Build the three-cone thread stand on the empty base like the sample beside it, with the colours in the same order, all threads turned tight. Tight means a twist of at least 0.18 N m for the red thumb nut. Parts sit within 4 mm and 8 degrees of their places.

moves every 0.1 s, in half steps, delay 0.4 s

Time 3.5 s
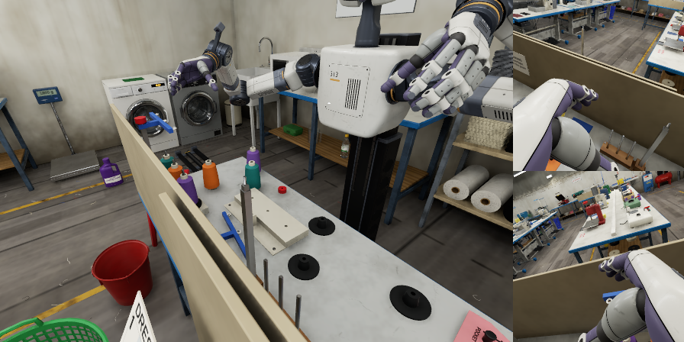C529 R454533439519550416406484469096t515488623i521606624m504606625r487607622l472604602e478565553 L551522347433574506521511597096t515512623i521394624m504394625r487393622l472396602e653539352

L462514527480534481500e464480490
L468512521479530484500e468482492
L474508519482524487500e475482493
L481506515486520488500e482484495
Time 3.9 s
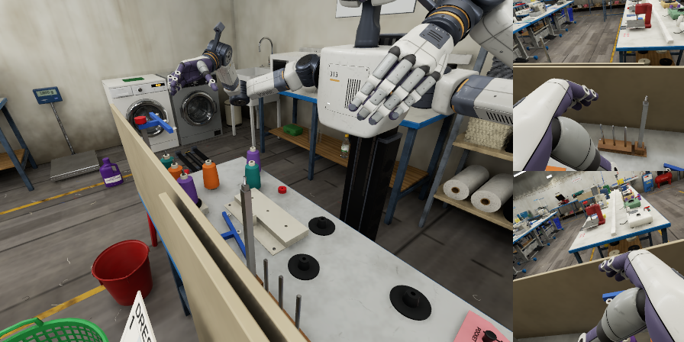C529 R454534439520550416406484469096t515488623i521606624m504606625r487607622l472604602e478565553 L541527353449585513550517585096t515512623i521394624m504394625r487393622l472396602e644538348

L487506512489516491500e487484498
L491502508492510494500
L496500504494506497500
hold
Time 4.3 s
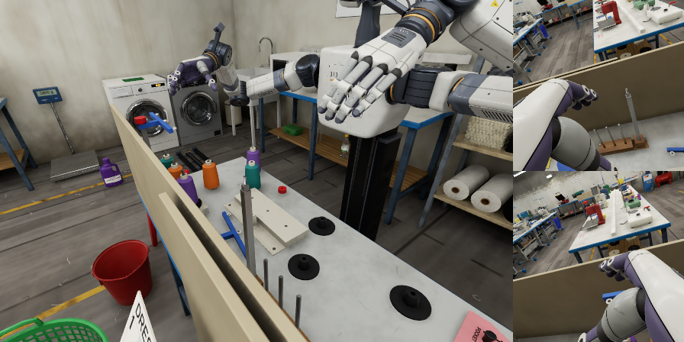C529 R454533439519550416406484469096t515488623i521606624m504606625r487607622l472604602e478565553 L535530357463592510569520570096t515512623i521394624m504394625r487393622l472396602e637534346

L500502500500500500500
hold
L500500500
hold
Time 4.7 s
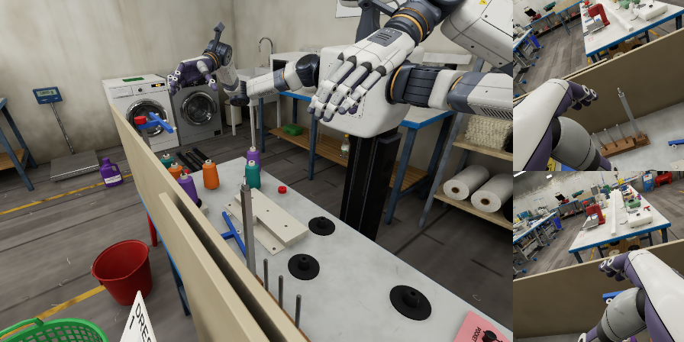C529 R454533439520550416406484469096t515488623i521606624m504606625r487607622l472604602e478565553 L533531359468594507575521563096t515512623i521394624m504394625r487393622l472396602e635532346

hold
Li501500500m501500500r500516501l500505502
Li502500500r500543492l502529507
Lm502500500r502563465l506558492
Li502500500r503549448l507559464
Lr502524457l505535455
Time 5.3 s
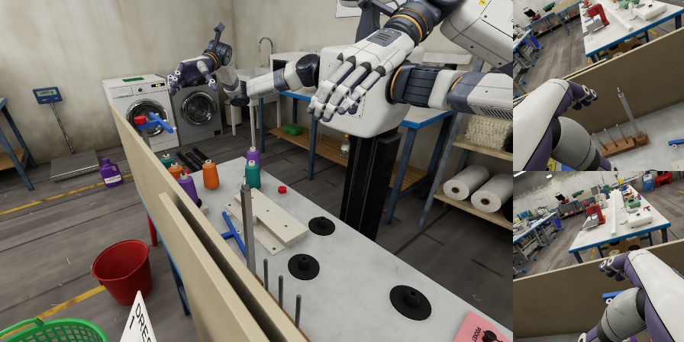C529 R454533439520550416406484469096t515488623i521606624m504606625r487607622l472604602e478565553 L533531359468594507575521563096t515512623i521394624m504394625r487393622l472396602e635532346

Lr501504479l502509465
Ll500499486
L499502499t500497501i500504501m500504500r500499495l500499494
R502512511506500503500 L493516487499500499500t500488501i500515501m500512500
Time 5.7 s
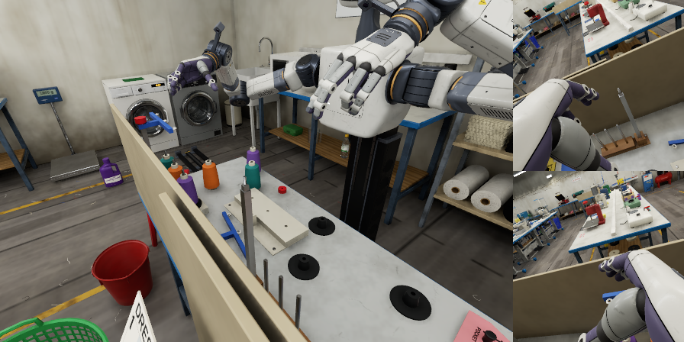C529 R454533439520550416406484469096t515488623i521606624m504606625r487607622l472604602e478565553 L533531359468594507575521563096t515512623i523395624m506394625r489456591l477453596e635532346

R505526528514502506500 L486534470499502496500m500512500
R509542548522502509500 L478556450499502493500t500487500i500511500m500512500
R513552561528502512500 L473570438498502491500t500489500i500511500m500512500
R514560568532502514500 L470580429495502491500t500487500i500512500m500512500
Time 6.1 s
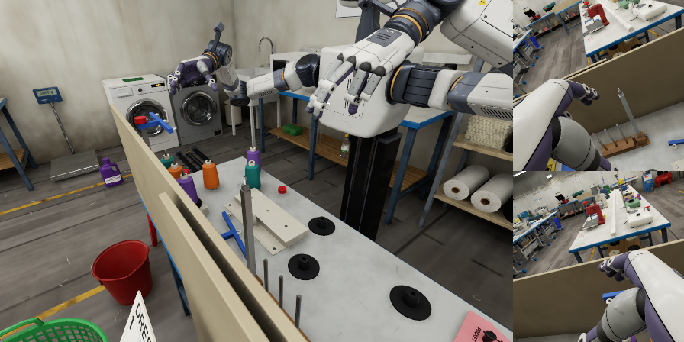C529 R454533439520550416406484469096t515488623i521606624m504606625r487607622l472604602e478565553 L533531359468594507575521563096t515512623i524396625m506395625r490460569l479461561e635532346

R514562571535502514500 L469582428493502490500t500486500i500511500m500512500
R514562571536502516500 L467584427493502490500t500488500i500512500m500512500
R514566571536504516500 L467584427496502490500t500490500i500511500m500512500e482516495
R514566571536504516500 L467584427495502491500t500491500i500506500m500510500e475514496
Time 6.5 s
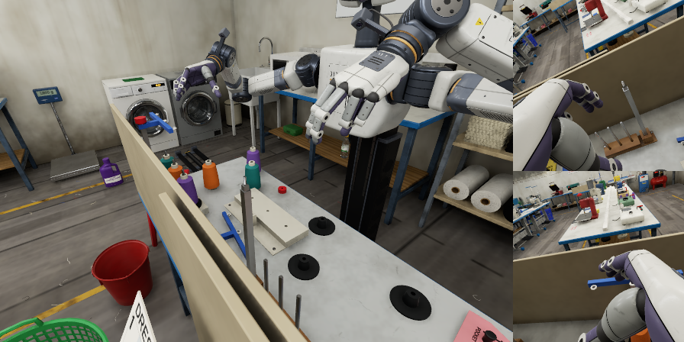C529 R455541448515562423407483468096t515488623i521606624m504606625r487607622l472604602e482562562 L529541351472596506577518562071t515496624i524412626m506410625r490460566l478461559e635535346

R514566571535504514500 L467584427495502491500t500498500i500504500m500505500e472518496
R514564571533502515500 L467584427493502490500t500497500m500503500e462518494
R513562567533502515500 L467586427493504490500t500499500i500502500
R511552556528502512500 L469582434495504491500t501489497i499506498m500506498r500500498l501500499
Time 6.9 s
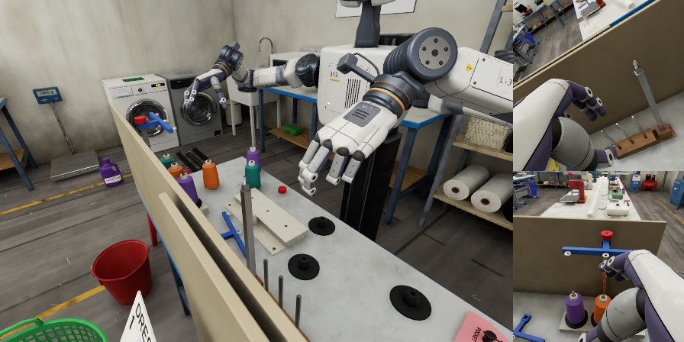C529 R458554462506579439408481466096t515488623i521606624m504606625r487607622l472604602e489554576 L523557336479598504579515560040t515482624i524428626m506425625r490460566l478461559e632539345

R508540544522502509500 L473584441495502491500t500497499i500502499m500502499r500501500l501500500
R505526526513502505500 L479578460496500493500t500499500i500499500m500499500r500500501
L487572480r500500501l500500501
R500502503 L490560493499500499500
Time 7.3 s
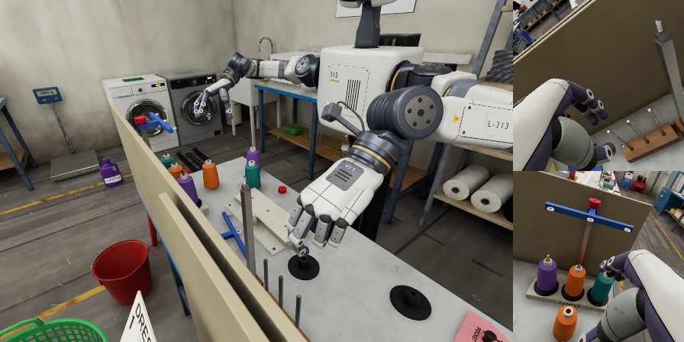C529 R460567477496591459409479463096t515488623i521606624m504606625r487607622l472604602e499542587 L517573322486599500581511557031t515477624i524431626m506431625r490460566l478461559e625543344

L494546497
L499528499t500501500
hold
L500502503
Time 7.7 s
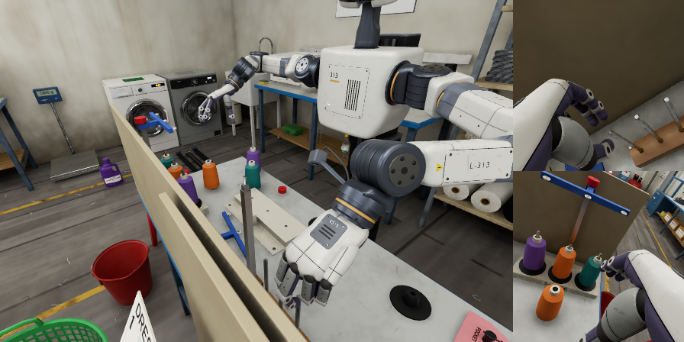C529 R461573483491594468410479462096t515488623i521606624m504606625r487607622l472604602e503536590 L513589313491600499582508556027t515474624i524432625m506432625r490460566l479461559e619547344

hold
hold
L501498501t500496500i500505500m500504500
L501496504
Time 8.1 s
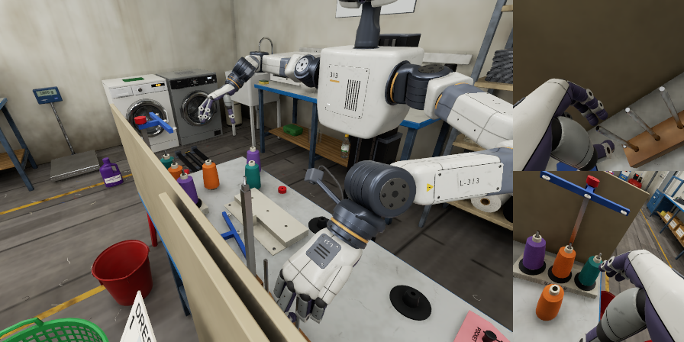C529 R461573483492594468410479462096t515488623i521606624m504606625r487607622l472604602e503536590 L512596312491600498582508556028t515475624i524432625m506432625r490460566l479461560e618550344

L501496504i500505500m500504500
Lt500497500i500505500m500504500
Lt500497500i500505500m500504500
Li500505500m500504500
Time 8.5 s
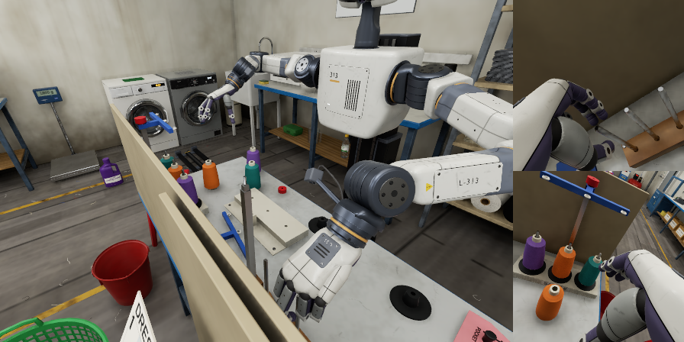C529 R461573483492594468410479462096t515488623i521606624m504606625r487607622l472604602e503536590 L512596313491600498582508556027t515474624i524433625m506432625r490460566l479461560e618550344

Lt500497500i500505500m500505500
Lt500497500i500505500m500505500
Lt500497500i500505500m500505500
Lt500497500i500506500m500505500
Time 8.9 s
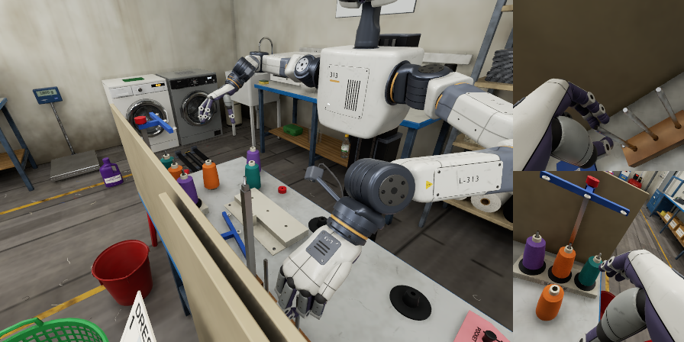C529 R461573483492594468410479462096t515488623i521606624m504606625r487607622l472604602e503536590 L512595313491600498582509556016t515470624i524440625m506438625r490460566l479461560e618550344

Lt500497500m500505500
Lt500496500m500505500
hold
Lt500499499i499503499m500501499
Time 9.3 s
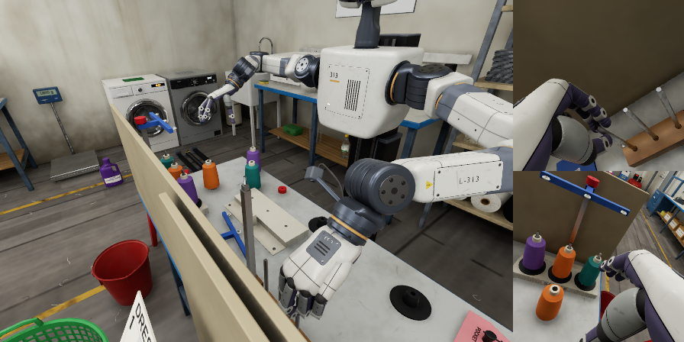C529 R461573483492594468410479462096t515488623i521606624m504606625r487607622l472604602e503536590 L512595313491600498582508556007t515466624i524445626m506443625r490460566l479461560e618550344

Lt500496498i499504498m500501498r500500498l500500498
Li499504499r500500497
Lt500496499m500502499l501500497
L500496500i500501500r500500497
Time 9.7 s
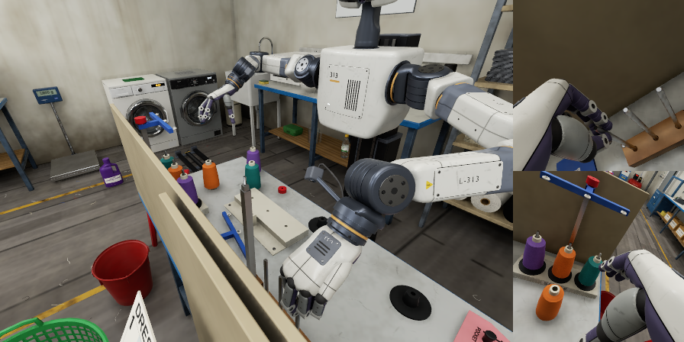C529 R461573483492594468410479462096t515488623i521606624m504606625r487607622l472604602e503536590 L512595313491600498582508556000t516464624i524449626m506448626r490460566l479461560e618550344

L500480500l501499498
L500460500r500499498l500499498
L501446501
L501446507500502500500
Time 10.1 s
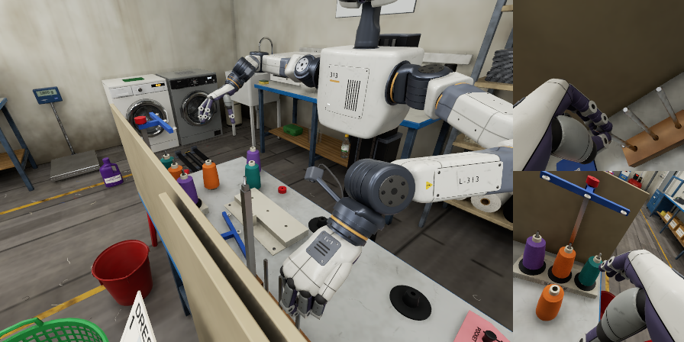C529 R461573483492594468410479462096t515488623i521606624m504606625r487607622l472604602e503536590 L512595313491600498582508556000t515463623i524451625m506448625r490460564l479461558e618550344

L502454526500504500500
L502468550500506500500e510484499
L505476579500510500500t500496499i499502499m500503499r500499499e520488501
L506482601500512500500e520490501
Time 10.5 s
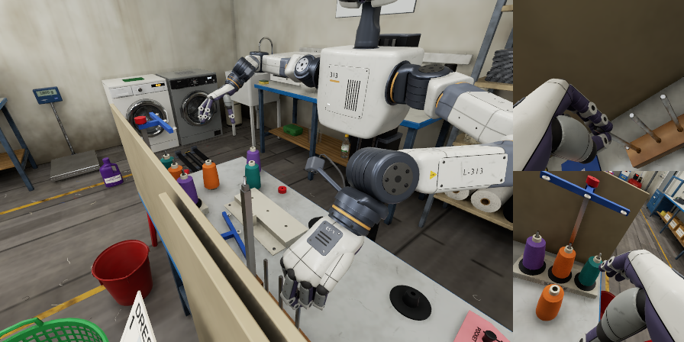C529 R461573483492594468410479462096t515488623i521606624m504606625r487607622l472604602e503536590 L512589313491600498582508556000t515464624i524451625m506448625r490459561l479460555e618548344

L508486615500512500500
L508492618500510500500l500500499
L505492618500512500500
L504492619501512499500
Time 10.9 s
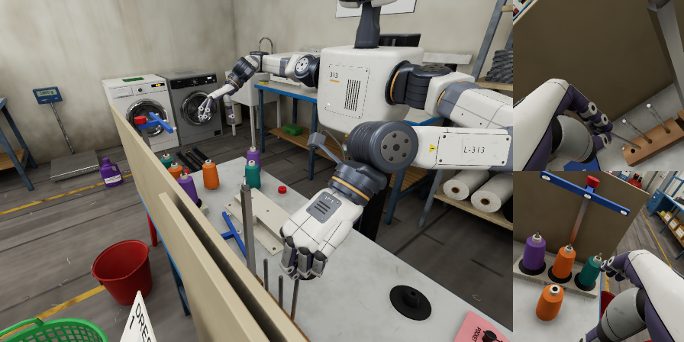C529 R461573483492594468410479462096t515488623i521606624m504606625r487607622l472604602e503535590 L513582322491600498584509553000t515463624i524451625m506448625r490459561l479460555e620545344

L498494619501512499500
L494492617501512499500e465494497
L487494616501512499500
R500500500 L481492615500512500500
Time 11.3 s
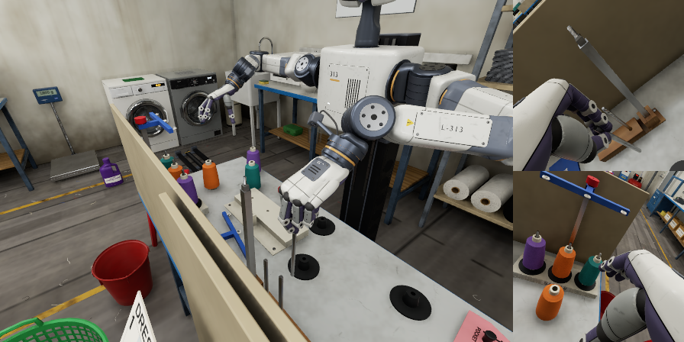C529 R461573483492594468410479462096t515488623i521606624m504606625r487607622l472604602e503535590 L514580345490599498588510546000t515463624i524451625m506448625r490458560l478460554e623545344

L474492616500512500500
L469492613500512500500
L463492610501512499500
L459494612501512499500e396496523
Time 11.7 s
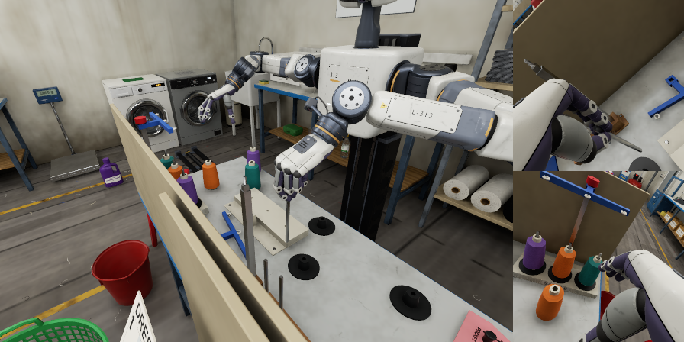C529 R461573483492594468410479462096t515488623i521606624m504606625r487607622l472604602e503536590 L514578368491600499592509539000t515463624i524451625m506448625r490458560l478460554e616544343

L455494610500510500500e390494531
Re500498500 L452494607501510501500e394494538
L451496606501512501500e396498547
L451498603500512500500i500501500r500500499e403496549
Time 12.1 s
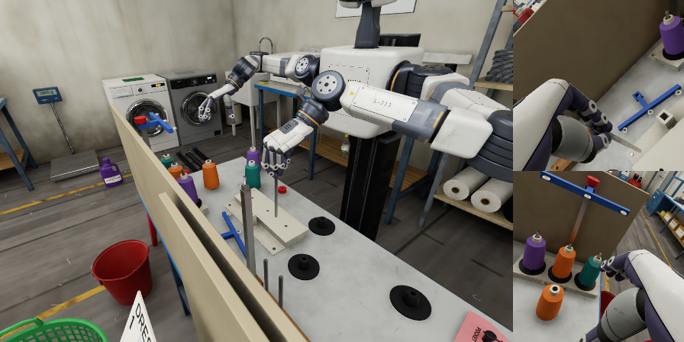C529 R461573483492594468410479462096t515488623i521606624m504606625r487607622l472604602e503536590 L508577390491600500595509531000t515463624i524451625m506448625r490458560l478460554e599545345

L457510595500512500500e415502549
Re500502500 L464514576500510500500
L478520544
L491526519
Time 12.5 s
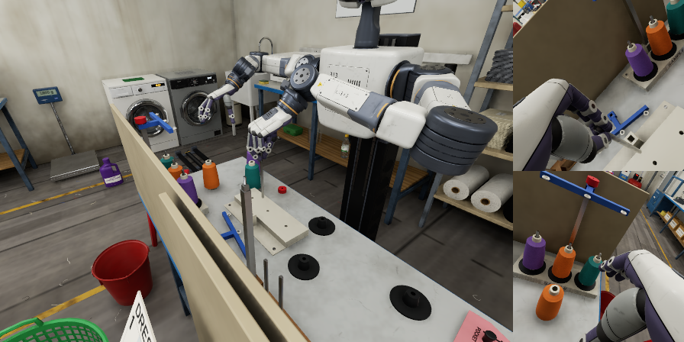C529 R461573483492594468410479462096t515488623i521606624m504606625r487607622l472604602e503535590 L498576412491600501597509525000t515463624i524451625m506448625r490458560l478460554e578544352

L500528503
L501522499
L500516500
L500512500
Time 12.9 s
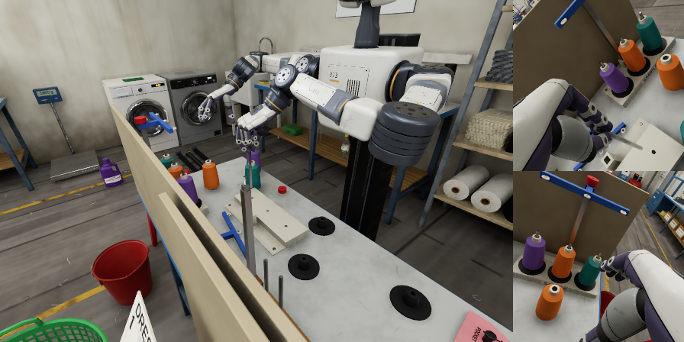C529 R461573483492594468410479462096t515488623i521606624m504606625r487607622l472604602e503535590 L491578427491600501598508518000t515463624i524451625m506448625r490458559l478460554e564544361

L500510500
L501510499
L500510500
L500508500
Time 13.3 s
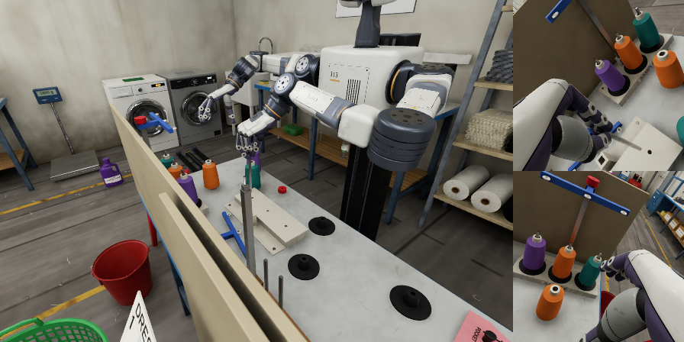C529 R461573483492594468410479462096t515488623i521606624m504606625r487607622l472604602e503535590 L491583427491600502598509518000t515463624i524451625m506448625r490458559l478460554e565547361

L500506500
L500504500
L500504500
hold
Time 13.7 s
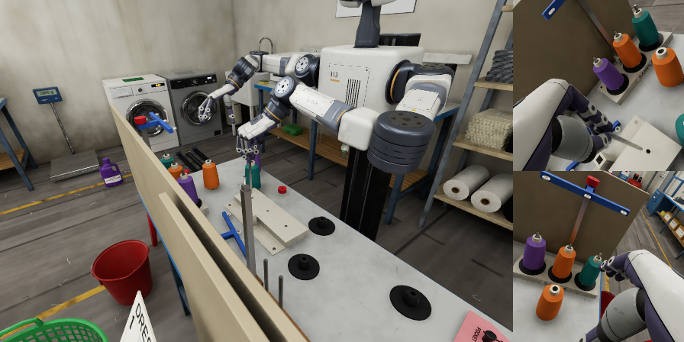C529 R461573483492594468410479462096t515488623i521606624m504606625r487607622l472604602e503535590 L491585427491600502598509518000t515463624i524451625m506448625r490458559l478460554e565549361

hold
L500500500
hold
hold
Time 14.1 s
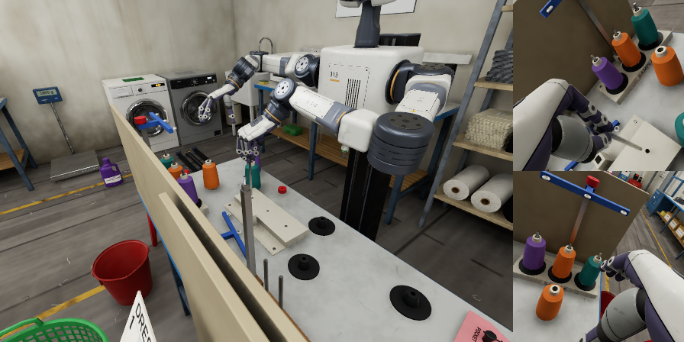C529 R461573483492594468410479462096t515488623i521606624m504606625r487607622l472604602e503535590 L491586427491600502598509518000t515463624i524451625m506448625r490458559l478460554e565549361

L501504501
L501506504
L504508507
L502508509
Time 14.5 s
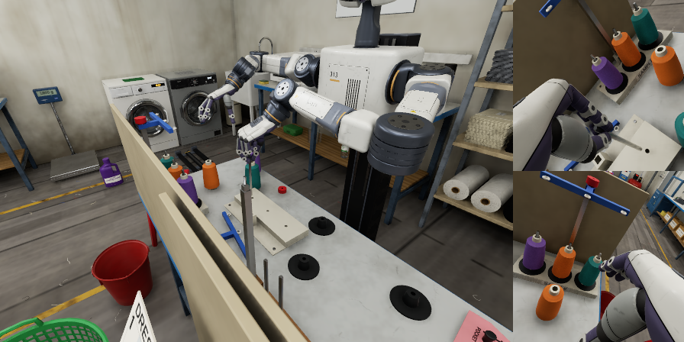C529 R461573483492594468410479462096t515488623i521606624m504606625r487607622l472604602e503535590 L491586428491600502598509518000t515463624i524451625m506448625r490458559l478460554e565549361

L502508509t501496499m500504498
L503508506
L503508503
L500506500
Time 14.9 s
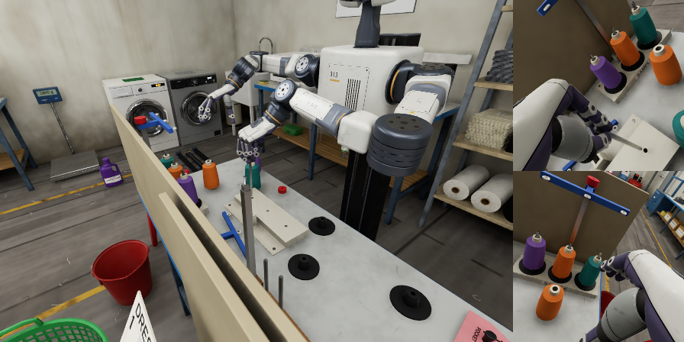C529 R461573483492594468410479462096t515488623i521606624m504606625r487607622l472604602e503535590 L492588428491600502598509518000t515463624i524451625m506448625r490458559l478460554e565550361

L500504500
L500504500
L500504500
L500504500
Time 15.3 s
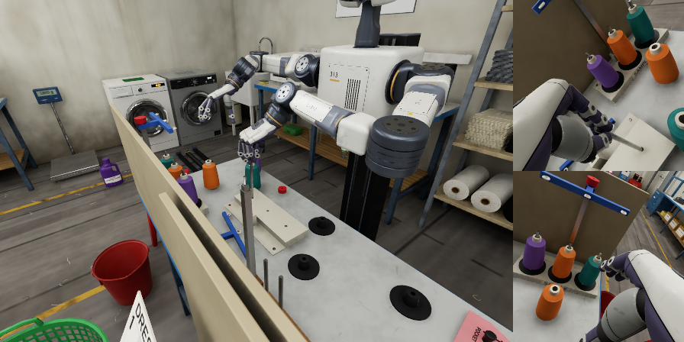C529 R461573483492594468410479462096t515488623i521606624m504606625r487607622l472604602e503535590 L492589429491600502598509518000t516464624i524451625m507449625r490458559l478460554e564551362

hold
L500504500
hold
L500506500
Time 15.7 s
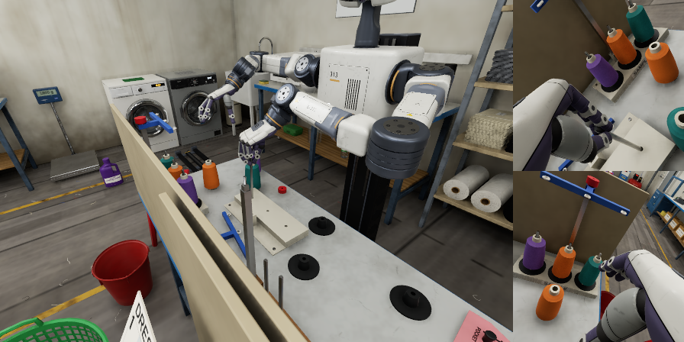C529 R461573483492594468410479462096t515488623i521606624m504606625r487607622l472604602e503535590 L492590429491600502598509518000t516464624i524451625m507449625r490458559l478460554e564552362

L500508500
L500510500
Lt499495499m499501500
hold
hold
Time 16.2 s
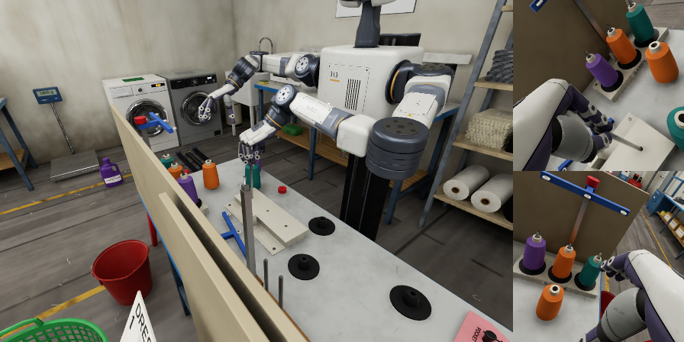C529 R461573483492594468410479462096t515488623i521606624m504606625r487607622l472604602e503535590 L492591429491600502598509518000t516464624i524451625m507449625r490458559l478460554e564552362

L500496500t500497499i499503499
L500488500
L499484499
L499484496
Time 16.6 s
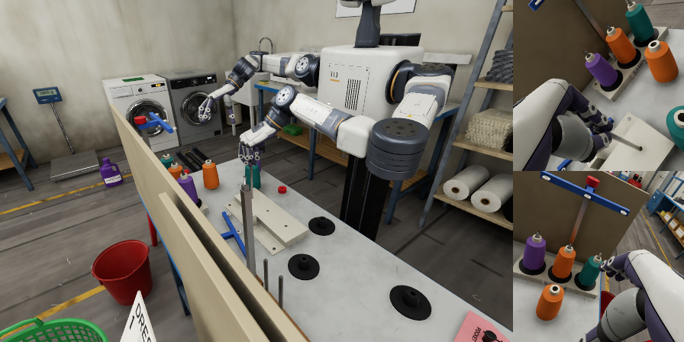C529 R461573483492594468410479462096t515488623i521606624m504606625r487607622l472604602e503535590 L492591429491600502598509518000t516463624i524451625m506450625r490458559l478460554e565553362

L497486494
L496486493
L496488493
L499490493
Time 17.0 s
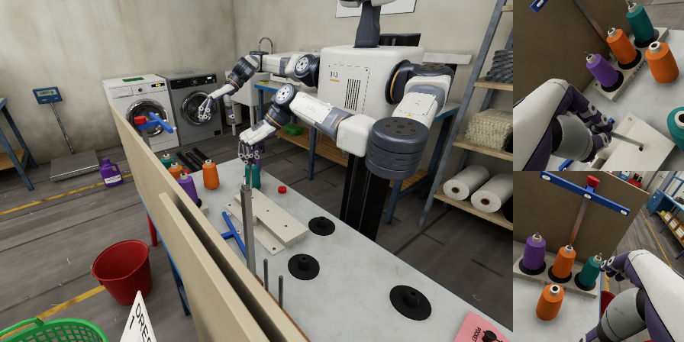C529 R461573483492594468410479462096t515488623i521606624m504606625r487607622l472604602e503535590 L492590429491600502598509518000t516463624i524451625m506449625r490458559l478460554e564552362

L499494496
hold
hold
hold
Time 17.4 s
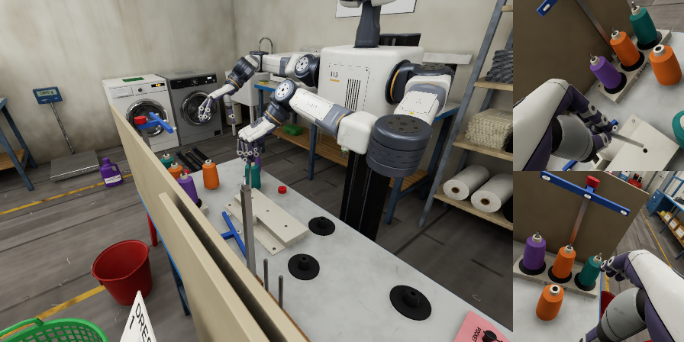C529 R461573483492594468410479462096t515488623i521606624m504606625r487607622l472604602e503535590 L491587428491600502598509518000t516463624i524451625m506449625r490458559l478460554e565550361

L501504501
L504508502
L506512503
L506512503
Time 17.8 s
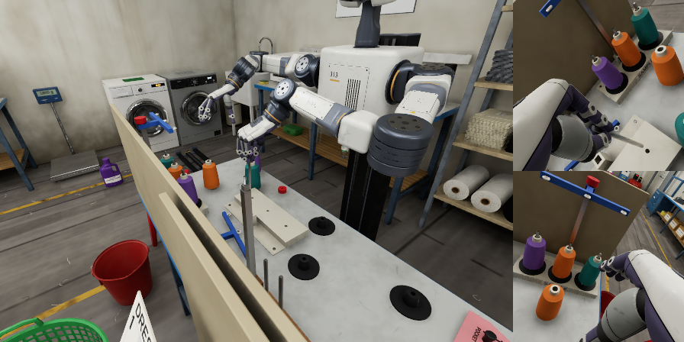C529 R461573483492594468410479462096t515488623i521606624m504606625r487607622l472604602e503535590 L491586427491600502598509518000t516463624i524451625m506449625r490458559l478460554e565550361

L506512503
L504510502
L503508500
L501506501
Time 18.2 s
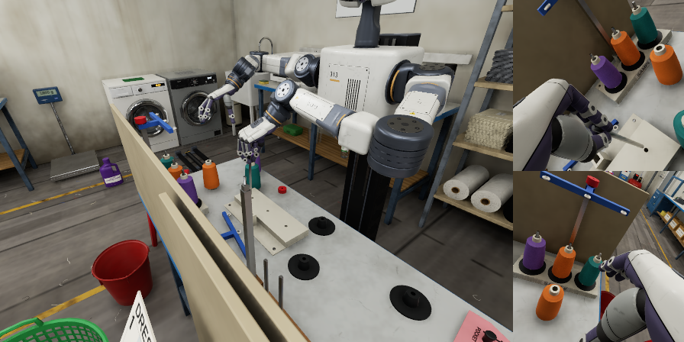C529 R461573483492594468410479462096t515488623i521606624m504606625r487607622l472604602e503535590 L492588428491600502598509518000t516463624i524451625m506449625r490458559l478460554e565551361

L500506500
hold
L500504500
hold
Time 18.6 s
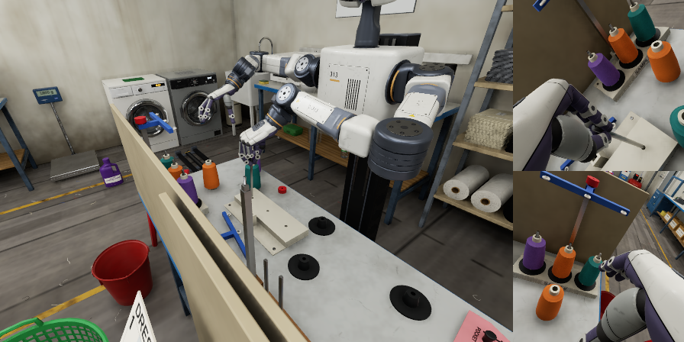C529 R461573483492594468410479462096t515488623i521606624m504606625r487607622l472604602e503535590 L492590428491600502598509518000t516463624i524451625m506449625r490458559l478460554e565552361

L500504500
hold
L500504500
L500504500
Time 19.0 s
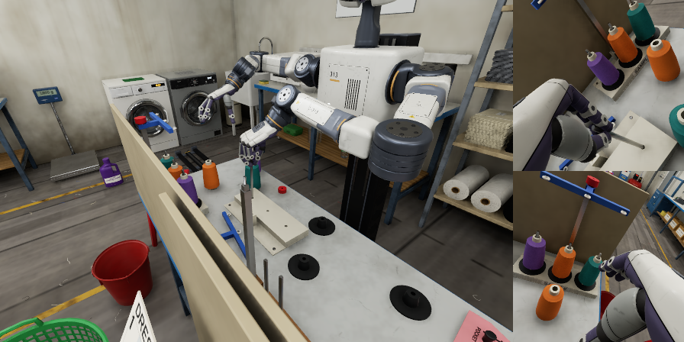C529 R461573483492594468410479462096t515488623i521606624m504606625r487607622l472604602e503535590 L492591428491600502598509518000t516463624i524451625m506449625r490458559l478460554e566553361

L500506500
L500506500
hold
hold
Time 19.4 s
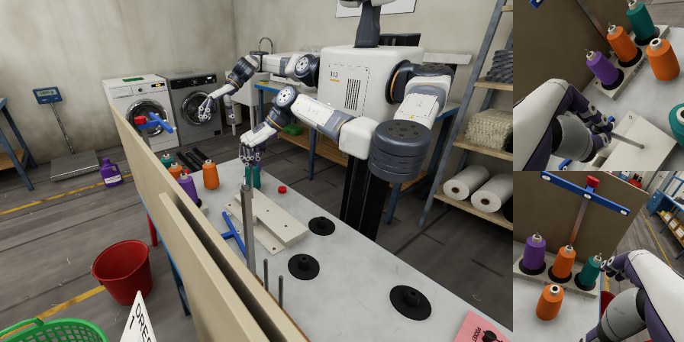C529 R461573483492594468410479462096t515488623i521606624m504606625r487607622l472604602e503535590 L492591428491600502598509518000t516463624i524451625m506449625r490458559l478460554e566553361

hold
L498502507496500498500
L494506514490500495500
L492508515489500494500
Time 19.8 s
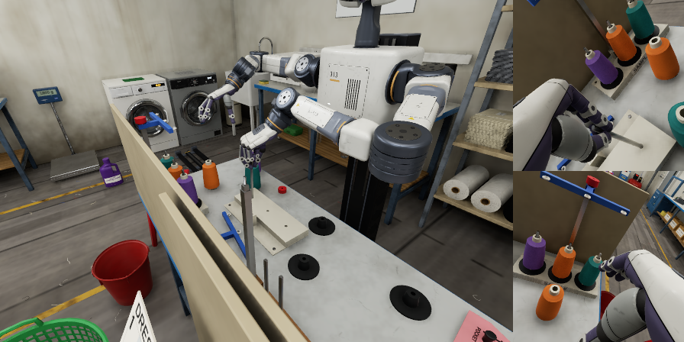C529 R461573483492594468410479462096t515488623i521606624m504606625r487607622l472604602e503535590 L492593428491600502598509518000t516463624i524451625m506449625r490458559l478460554e566554361

L492510512490500495500
L497514508e488496508
L500516503
L500512500
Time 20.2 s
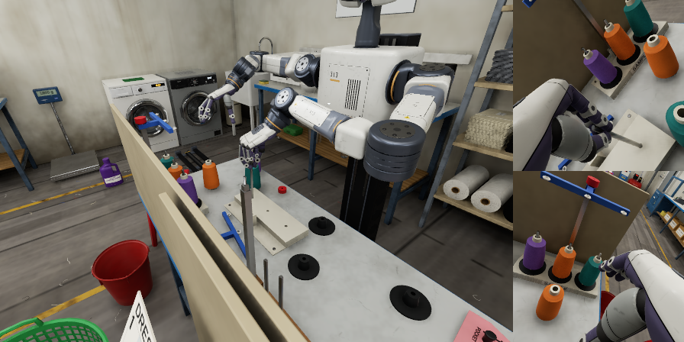C529 R461573483492594468410479462096t515488623i521606624m504606625r487607622l472604602e503535590 L492593430493600498598507518000t516463624i524452625m506449625r490458559l478460554e564554363

hold
hold
hold
Lt500498500i500501500m501500500r500500501l500500501
